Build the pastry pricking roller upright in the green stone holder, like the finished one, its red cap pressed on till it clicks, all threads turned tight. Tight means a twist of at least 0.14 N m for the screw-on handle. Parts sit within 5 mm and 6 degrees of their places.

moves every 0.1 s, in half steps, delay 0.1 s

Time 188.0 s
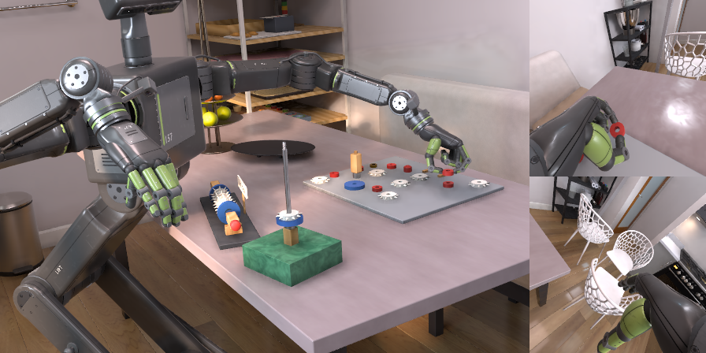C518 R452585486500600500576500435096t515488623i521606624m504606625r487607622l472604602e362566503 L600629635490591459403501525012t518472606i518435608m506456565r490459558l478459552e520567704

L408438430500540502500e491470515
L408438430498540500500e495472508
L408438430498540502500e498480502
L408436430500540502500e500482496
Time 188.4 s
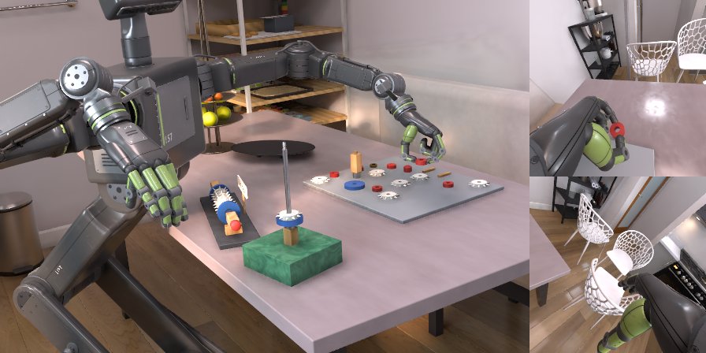C518 R452585486500600500576500435096t515488623i521606624m504606625r487607622l472604602e362566503 L583618622480591463412500548012t518472606i518435608m506456565r490458558l478459552e519562706

L408436428500540500500e507482484
L408438428500540500500e510476477
L408440430500540502500e512478471
L408438430498540502500e514478463
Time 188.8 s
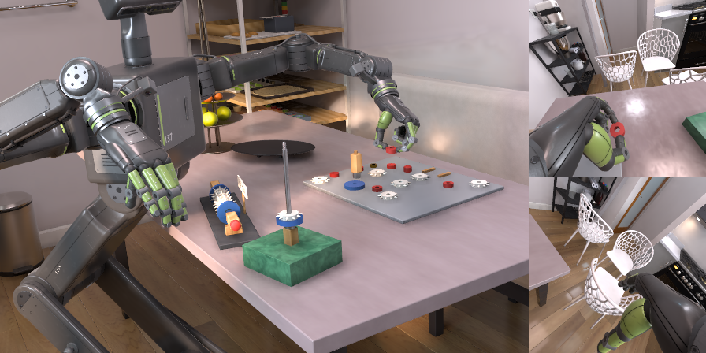C518 R452585486500600500576500435096t515488623i521606624m504606625r487607622l472604602e362566503 L563605607471591471430500571012t518472606i518435608m506456565r490458558l478459552e520557703

L408438430498540502500
L408438430500540502500
L408440430500538500500
L406444430498538500500e514474437
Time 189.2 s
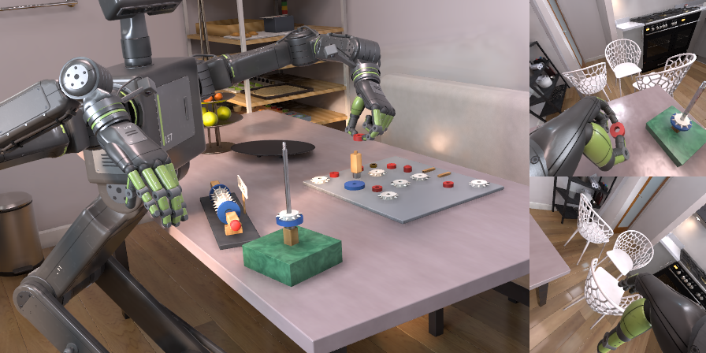C518 R452585486500600500576500435096t515488623i521606624m504606625r487607622l472604602e362566503 L542592592463591481454500589012t518472606i518435608m506456565r490458558l478459552e523553694

L406450430498538502500e512476431
L406464430500538502500e511482423
L408482432500534500500e509490422
L423494445498522500500e506496436
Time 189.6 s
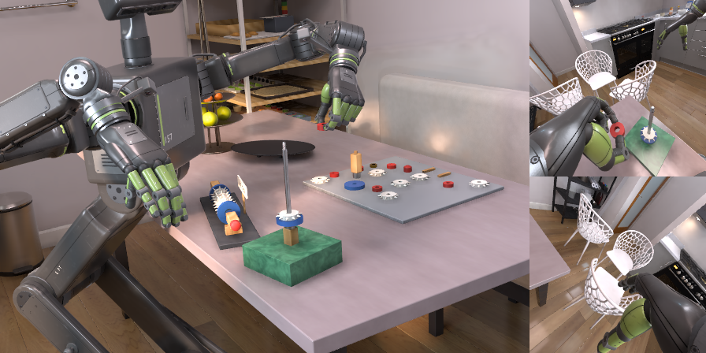C518 R452585486500600500576500435096t515488623i521606624m504606625r487607622l472604602e362566503 L522582577459591492481500598012t518472606i518435608m506456565r490458558l478459552e526548679

L442502460498510500500e503498458
L465504480500504502500e500496476
L483502491
hold
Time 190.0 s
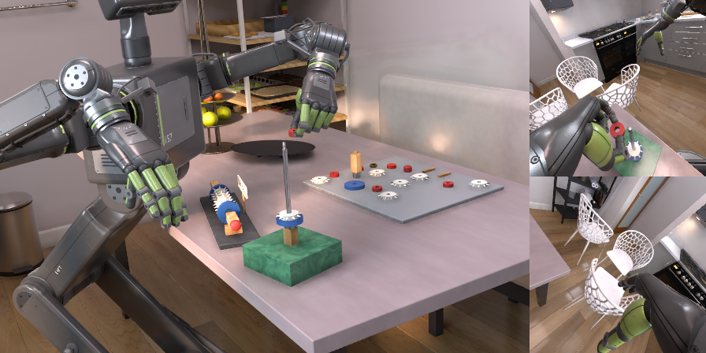C518 R452585486500600500576500435096t515488623i521606624m504606625r487607622l472604602e362566503 L509582568458591497492499600012t518472606i518435608m506456565r490458558l478459552e526547669

hold
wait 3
L500500504
hold
hold
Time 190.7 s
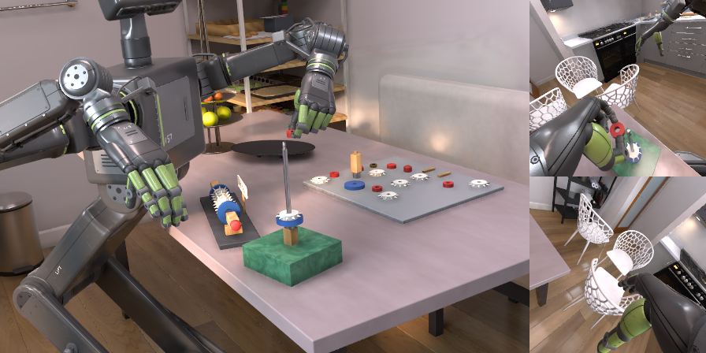C518 R452585486500600500576500435096t515488623i521606624m504606625r487607622l472604602e362566503 L508582568458591497492500600012t518472606i518435608m506456565r490458558l478459552e526547669

hold
L496498504
L490500503
L480502503
L474504502
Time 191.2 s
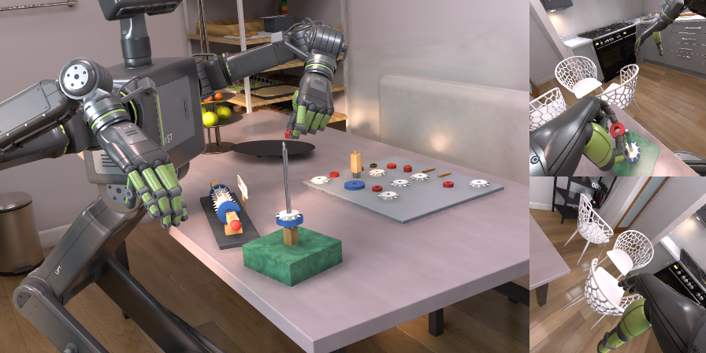C518 R452585486500600500576500435096t515488623i521606624m504606625r487607622l472604602e362566503 L507583568458591497492499600012t518472606i518435608m506456565r490458558l478459552e526547669

L480506503
L490508503
L496512504
L498518502t499499499i501505497
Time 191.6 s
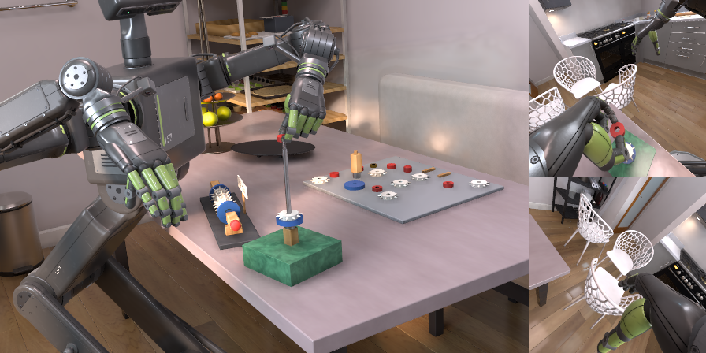C518 R452585486500600500576500435096t515488623i521606624m504606625r487607622l472604602e362566503 L503584568458591497492500600012t518472606i518435608m506456565r490458558l478459552e526546670

L500524502
L500530502
L500538502
L500550504e504518500
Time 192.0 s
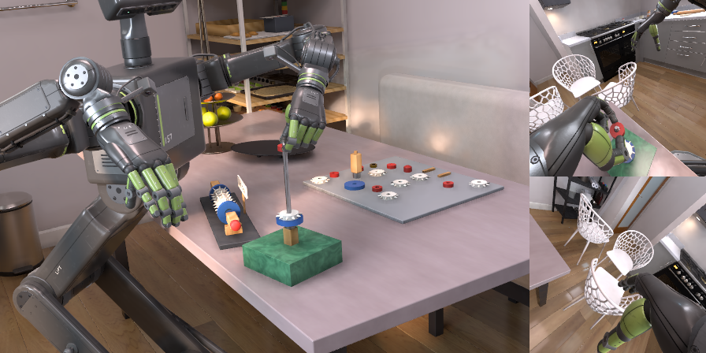C518 R452585486500600500576500435096t515488623i521606624m504606625r487607622l472604602e362566503 L503590568458591497492500600012t518473606i518436607m506456565r490458558l478459552e527549670

L500564504e504522498
L500578502e506536498
L500592502e506546494
L498594502e505544492
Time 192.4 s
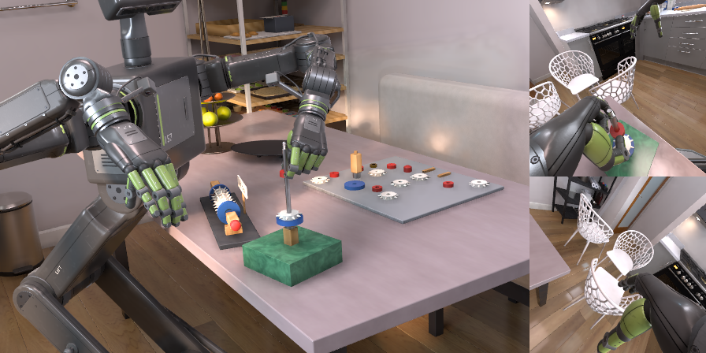C518 R452585486500600500576500435096t515488623i521606624m504606625r487607622l472604602e362566503 L503605568458590497492500600012t518473606i518436607m506456565r490458558l478459552e528555669

L498576504
L500550504
L500530502
L500520502i500504499
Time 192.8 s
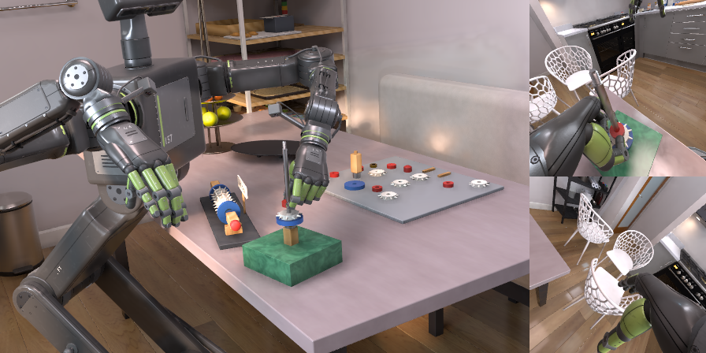C518 R452585486500600500576500435096t515488623i521606624m504606625r487607622l472604602e362567503 L503620568458590497492500600012t517473606i518436607m506456565r490458558l478459552e528563668

L500512502t500499500i500501500
L500506502t500501500i500499500
Lt500504500i500497500
Lt500506501i500495499
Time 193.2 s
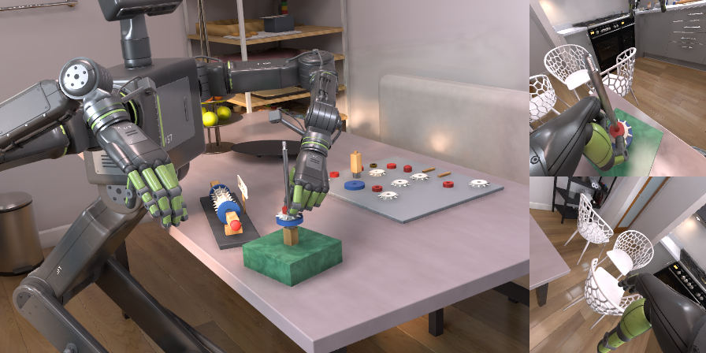C518 R452585486500600500576500435096t515488623i521606624m504606625r487607622l472604602e362567503 L503623568458591497492500600013t517473606i518434608m506456565r490458558l478459552e528565668

Lt499506500i499492499m500501504r500502503l500501502
Lt499503500i499495500m500500506r500503504l501502505
Lm500501507r500501506
L500494502m500500505l500500503
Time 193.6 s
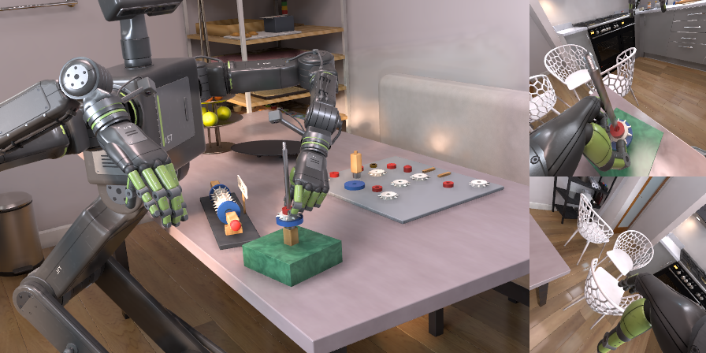C518 R452585486500600500576500436096t515488623i521606624m504606625r487607622l472604602e362567503 L503623568458591497492500600023t517479607i517427607m506456569r490460561l479460556e528565668

L502490502m500500504r500499503l500500502
L514478505r500500502l500500502
L532468506r500500502
L561470516
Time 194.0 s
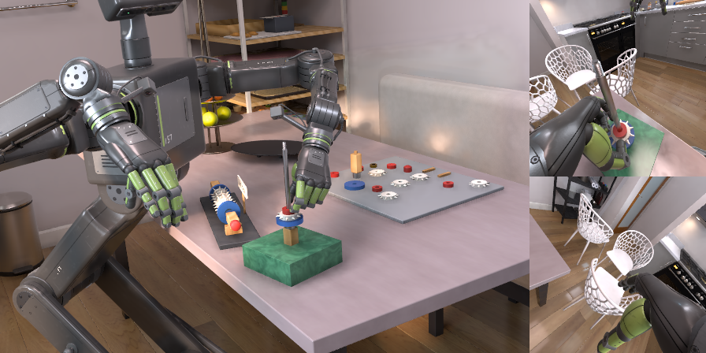C518 R452585486500600500576500435096t515488623i521606624m504606625r487607622l472604602e362567503 L505620568458591497492500600022t516479607i517427607m506457574r490460565l479461559e528565669

L584480531e500510526
L592494564500498500500e497510552
L586504592498492500500t499505501i499494501e491512578
L575514611500478500500t498509505i498491506e481510603
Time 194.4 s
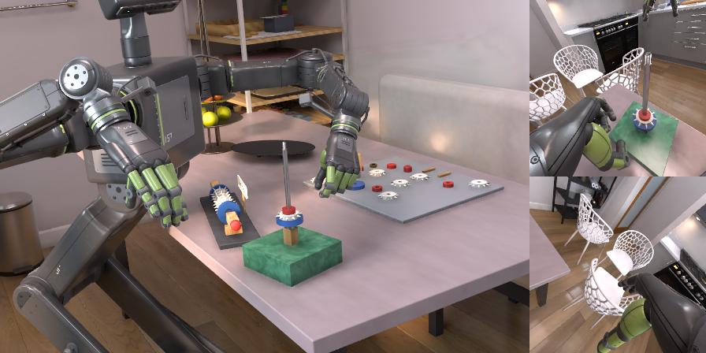C518 R452585486500600500576500436096t515488623i521606624m504606625r487607622l472604602e362566503 L523617577458591496490500600023t516479607i517427607m506456574r490460566l479460559e528566675

L569514617500464500500e473500609
L567516618500458500500e463498610
L567516616500458500500t500502502e457498601
L567516616502458500500
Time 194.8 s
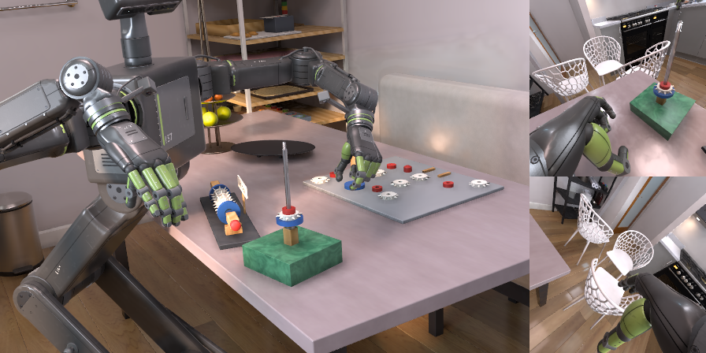C518 R452585486500600500576500436096t515488623i521606624m504606625r487607622l472604602e362566503 L538620602460590485465500594036t515488611i515418613m506456574r490460566l479460559e523567698

L567516616502456500500
L567520616500456500500
L567524616500456500500e450500565
L567530614502456498500
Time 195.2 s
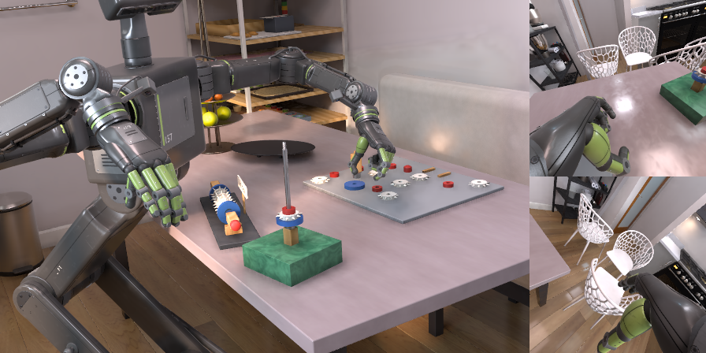C518 R452585486500600500576500435096t515488623i521606624m504606625r487607622l472604602e362566503 L553624626467590473437500577037t515489613i515418613m506456574r490460566l479460559e512568716

L563532610502458498500
L558538602500460500500
L550536589500466500500
L540532569502476500500
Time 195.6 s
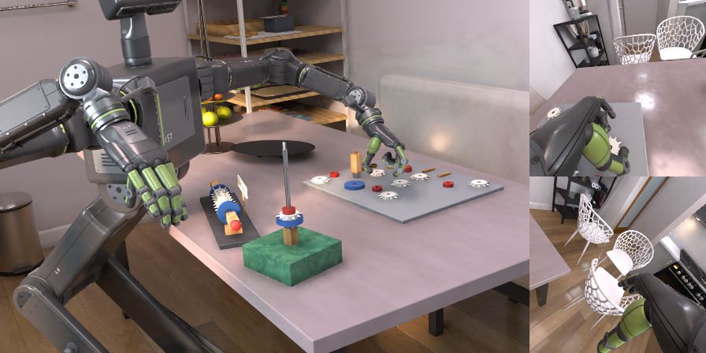C518 R452585486500600500576500435096t515488623i521606624m504606625r487607622l472604602e362566503 L567632648477590464416500555037t515489613i515418613m506456574r490460566l479460559e503569726

L529522548502486500500
L516512527
L507506512
hold
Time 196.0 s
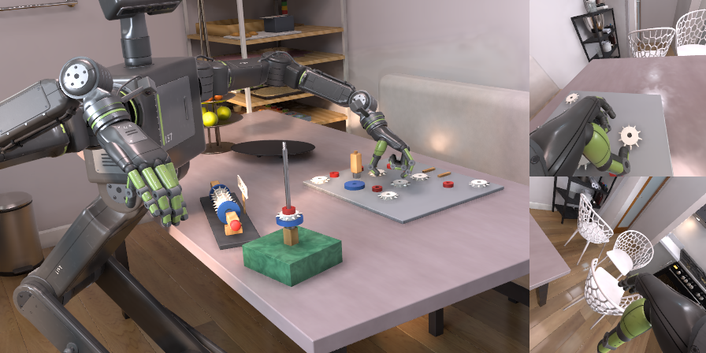C518 R452585486500600500576500435096t515488623i521606624m504606625r487607622l472604602e362566503 L572636657480591463412500547037t515489613i515418613m506456574r490460566l479460559e501571728

hold
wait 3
L500500498
hold
hold
